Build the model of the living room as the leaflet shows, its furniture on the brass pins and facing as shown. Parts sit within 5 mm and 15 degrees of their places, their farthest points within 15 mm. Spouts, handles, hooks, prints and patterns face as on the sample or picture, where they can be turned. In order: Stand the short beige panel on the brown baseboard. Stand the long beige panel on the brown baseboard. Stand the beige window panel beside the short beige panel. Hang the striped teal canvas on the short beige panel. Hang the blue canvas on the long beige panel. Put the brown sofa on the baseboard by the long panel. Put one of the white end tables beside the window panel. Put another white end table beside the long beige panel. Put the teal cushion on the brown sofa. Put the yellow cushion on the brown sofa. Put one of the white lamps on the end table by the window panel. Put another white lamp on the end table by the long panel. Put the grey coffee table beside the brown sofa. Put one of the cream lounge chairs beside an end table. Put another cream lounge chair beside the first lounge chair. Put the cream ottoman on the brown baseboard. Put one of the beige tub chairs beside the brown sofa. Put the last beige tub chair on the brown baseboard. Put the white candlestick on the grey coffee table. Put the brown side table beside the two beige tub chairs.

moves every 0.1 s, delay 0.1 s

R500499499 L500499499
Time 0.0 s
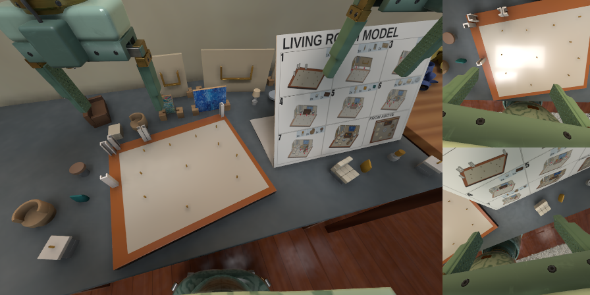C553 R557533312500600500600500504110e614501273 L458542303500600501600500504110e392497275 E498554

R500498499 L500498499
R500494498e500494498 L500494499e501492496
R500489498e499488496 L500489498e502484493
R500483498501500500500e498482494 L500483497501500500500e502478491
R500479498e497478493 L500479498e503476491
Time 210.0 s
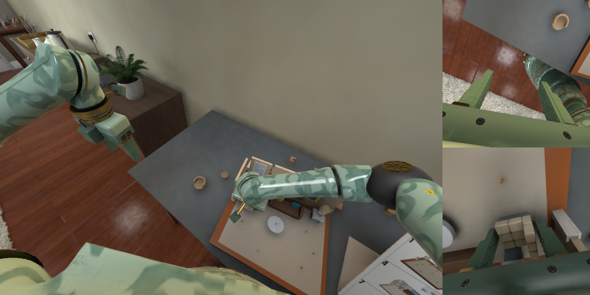C549 R525654312509598518411500546057e583569287 L433584320500600500592500460070e375554284 E512549

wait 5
R499500499
hold
hold
hold
E496500
E477500
E446500
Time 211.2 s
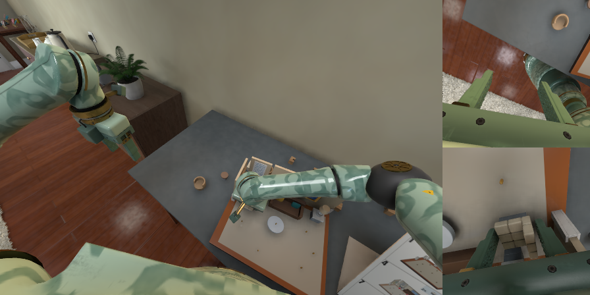C549 R525654312509598518411500546057e583569287 L433584320500600500592500461070e375554284 E511549

E412500
E387500
E378500
E387500
E414500
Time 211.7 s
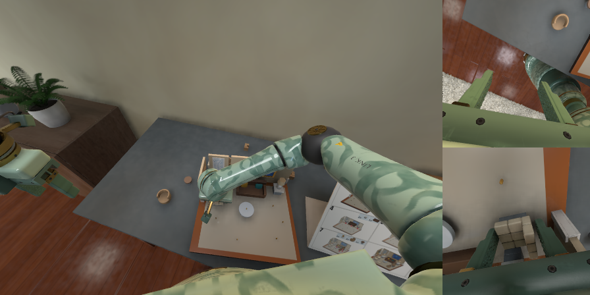C549 R489654315501598520400500505057e552569317 L402584285500600500600500502070e364554228 E487549

hold
hold
hold
hold
hold
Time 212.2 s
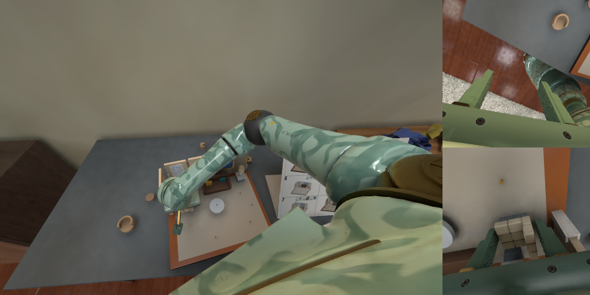C549 R464654309495598519403500475057e525569329 L390584254500600500595500531070e371554188 E470549

hold
hold
R501491500
R501482500
R500471500
R502467499500503500500
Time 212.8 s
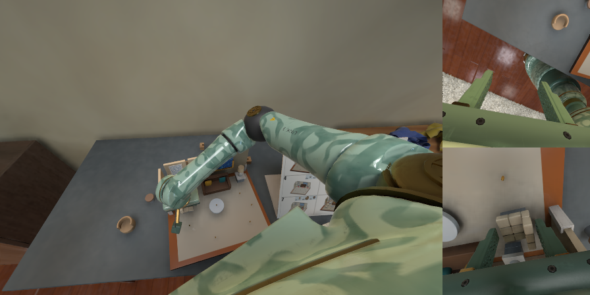C549 R465650309495598520403500475057e525567330 L390584254500600500595500532070e371554188 E470549

R509469494500514500500
R519477489499526500497
R525486486499534500500
R528492485499538500500
R529495484498540501500
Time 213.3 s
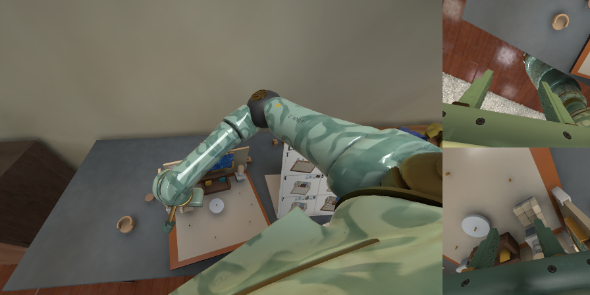C549 R472637304502598519401499513054e526558333 L390584254500600500595500532070e371554188 E470549

R529497483498540501500
R530499485499539501500
R532500486499539501497
R535500488499538501500
R539501491498539501500
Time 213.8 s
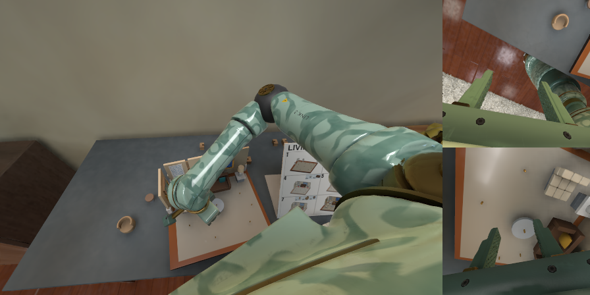C549 R490636296511599511438499579051e533555336 L390585254500600500595500532070e371554188 E470549

R542503494499539501500
R544504496499539502496
R547505497499539502500
R550505500500539502497
R553506502500538501500
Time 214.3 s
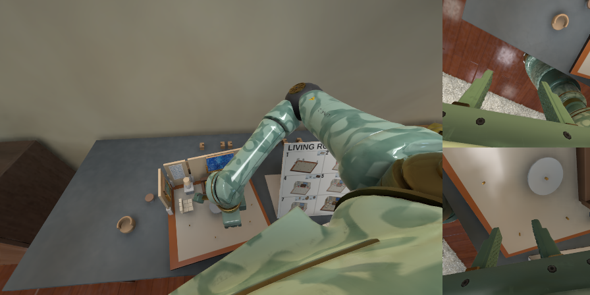C549 R511638294512599501497500600044e551556338 L390585254500600500595500532070e371554188 E470549

R554507504500537501497
R555508506501536501500
R555508506501536501500
R554506506501537501500e575490456
R552505506502538501496
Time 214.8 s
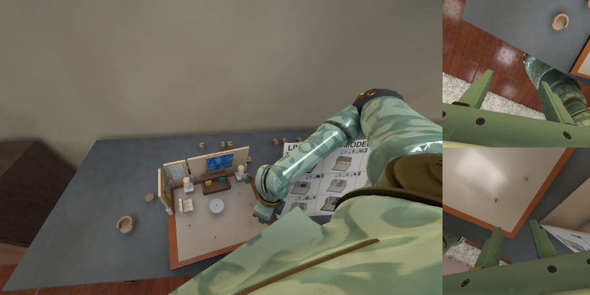C549 R538642297508600494560500580041e589554328 L390584254500600500595500532070e371554188 E470549

R552503505502539501500
R548501504502538501500
R544498502502538500500
R540496500502538500500
R537494498502539500500
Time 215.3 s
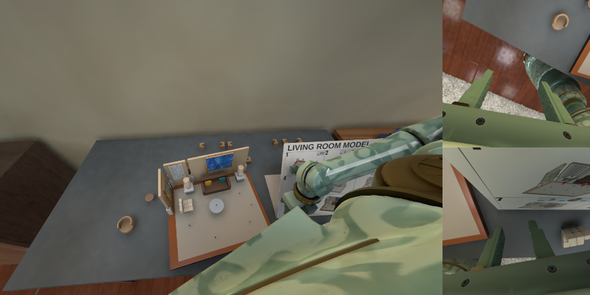C549 R563643300502600494597500523037e617544304 L390585254500600500595500532070e371555188 E470549

R534492497502539500497e520478457
R531490495502538500500e516482455
R527489494502538499500e514483456
R525488492502538499500
R523489491502538499500
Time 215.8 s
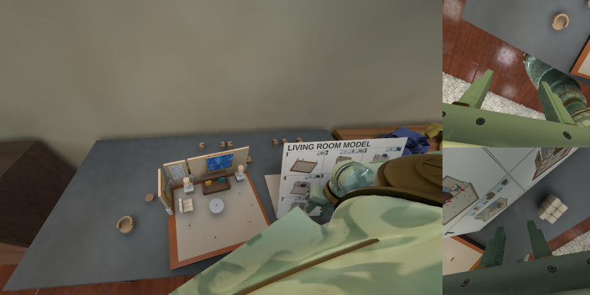C549 R579638298499600497589500454034e626533281 L390585254500600500595500532070e371554188 E470549

R523492491501538499500
R523497492501538498500e502495468
R521509493501535498500e503503476
R518519493501530499500e502512486
R513523495500519499500e502515497
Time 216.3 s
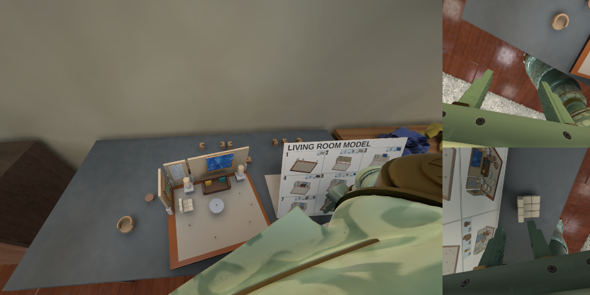C549 R592639294499600500537500407034e629530263 L390585254500600500595500532070e371554188 E470549

R506520498500508499500e501515504
R502512500e500510505
Re500503502
hold
hold
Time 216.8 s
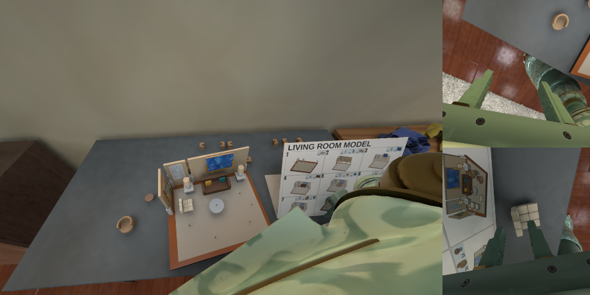C549 R594645293500600500530500405034e629534264 L390584254500600500595500532070e371554188 E470549

R499505498
R498510498
R498515499
R499517500e500509515
R501515500e497505525
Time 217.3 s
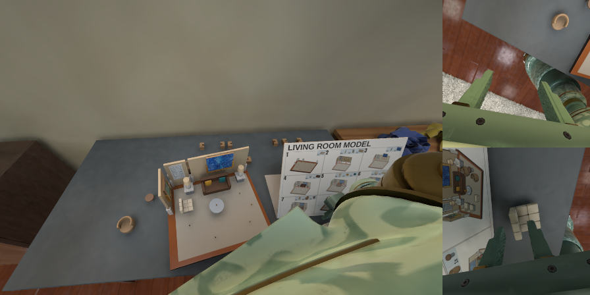C549 R593651293500600500531500405034e629538268 L390585254500600500595500532070e371554188 E470549

R501511500e496498531
R500506500e496498523
Re498499510
R499500499
R500500499501500500466
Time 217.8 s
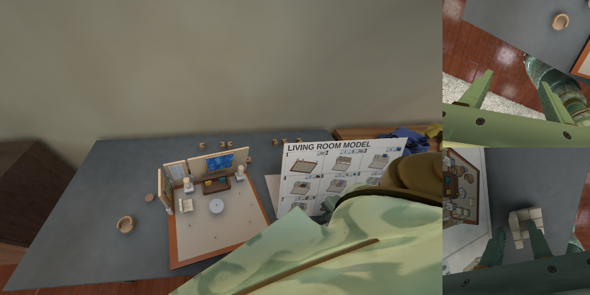C549 R593654293500600500530500405034e628538277 L390585254500600500595500532070e371555188 E470549

R500500500
hold
hold
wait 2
R499490500500499500500
R497481499499495500500
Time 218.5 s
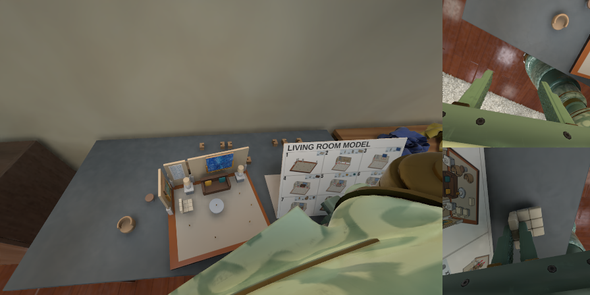C549 R593654293500600500531500405010e628537276 L390585254500600500595500532070e371555188 E470549

R490480497499484500500
R483485497500473500500
R479492497500466500500e495496523
R478499497500463500500e491501536
R477504496499463500500e488507541
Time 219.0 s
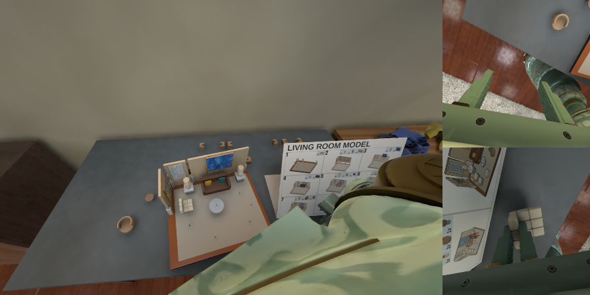C549 R586646291500600500566500425010e626533283 L390585254500600500595500532070e371554189 E470549

R475505496499462500500e487512539
R472505496500463500500
R467504498500463500500
R458502501499465500500
R450499504499468500500
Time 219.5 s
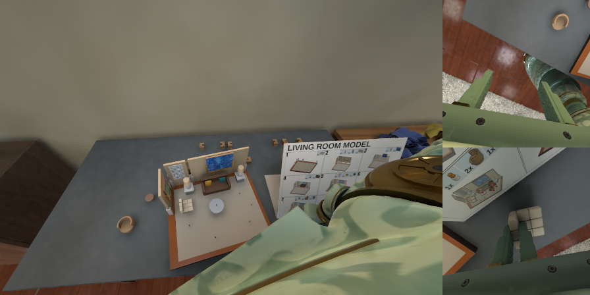C549 R570649289501600500599499483010e618543301 L390585254499600500595500532070e371554188 E470549

R447496507500474500500
R447493509500480501500
R447491511500486501500
R447489512500490500500
R447488513500494500500
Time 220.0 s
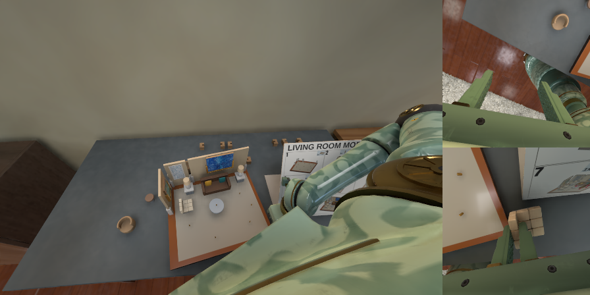C549 R546646293500600500598500520010e605556315 L390585254499600500595500532070e371554188 E470549

R448487514500497500500
R448487514e450507528
R448487513501499501500e448503525
R448488512
R447489510
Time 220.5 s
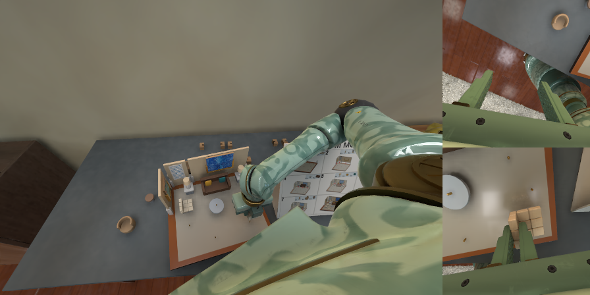C549 R519640299500600500596500526010e580562330 L390585254499600500595500532070e371554188 E470549

R447490508
R447492506
R445495501
R446499495
R449505486
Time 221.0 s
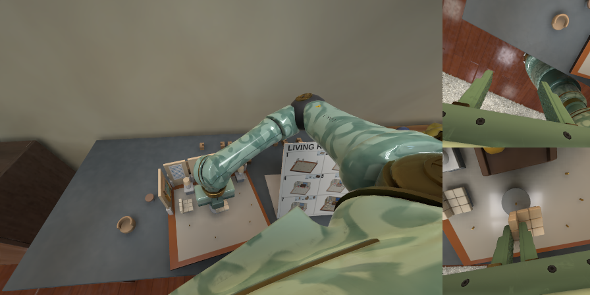C549 R491635303500600500596500527010e552562336 L390585254499600500595501532070e371554188 E470549

R454510480
R461515477
R469517478
R479516483
R488514489
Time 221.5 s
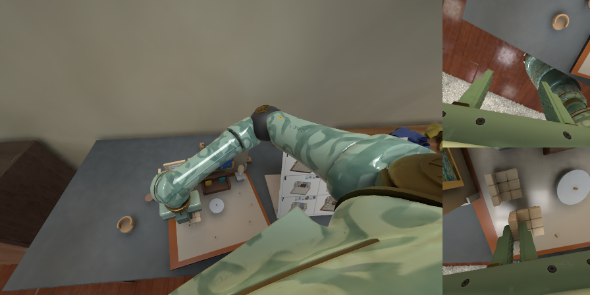C549 R468641293501600500596500527010e528568330 L390585254500600500595500532070e371554188 E470549

R496509496
R500504499
hold
hold
hold
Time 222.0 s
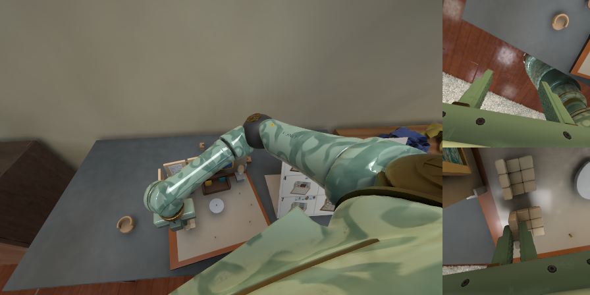C549 R465645291500600500596500527010e524571328 L390585254500600500595500532070e371554188 E470549

R500502500
R501504500500501500500
R501505499
R501505500501501501500
R500506500
R500506499
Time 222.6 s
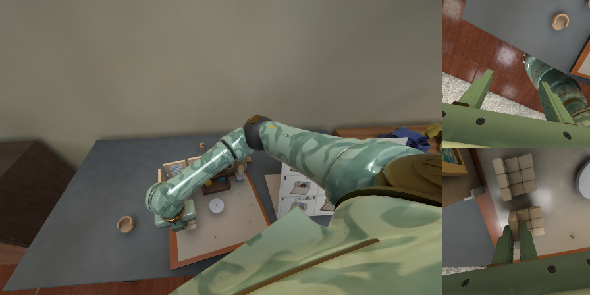C549 R465647291499600500597501525010e525573327 L390585254500600500595500532070e371554188 E470549

R501507499
R501508500
R501508500
R501509500
R501509500
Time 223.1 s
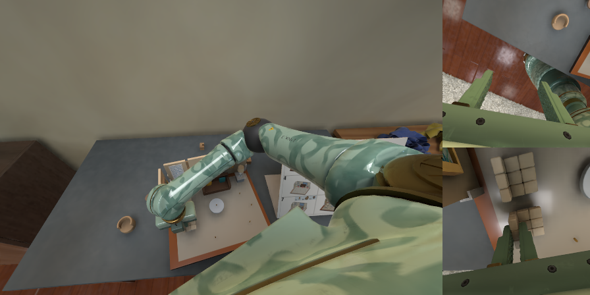C549 R465649291499600501597500525010e525574326 L390585254500600500595500532070e371554188 E470549

R501511500
hold
R501500500
hold
R500500500
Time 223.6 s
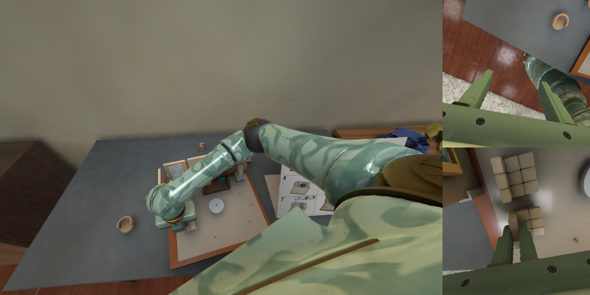C549 R465649290499600500597501525010e525574326 L390585254500600500595500532070e371554188 E470549

hold
hold
hold
R501500500499500500511
hold
